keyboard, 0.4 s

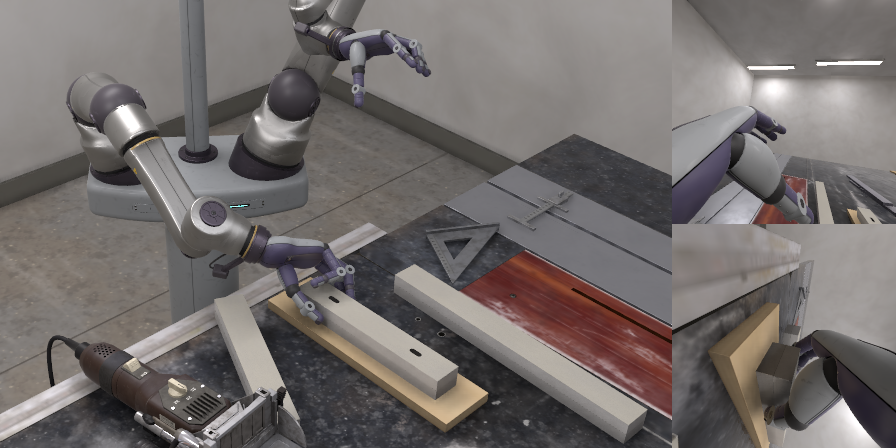R 31 1023 1307, 59 53 -61, 72 0 70, 53, tips 17 15 137, 26 85 138, 5 82 138, -11 30 88. L 118 765 1631, 24 41 -88, -77 64 9, 106, tips 17 12 136, 28 -115 137, 6 -116 138, -18 -116 134. Camera 1934, 2 55 84, 100 -4 0

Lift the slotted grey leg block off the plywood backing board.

R> x20 thumb 0 6 -1 index 0 -5 -1 middle 0 -3 -1
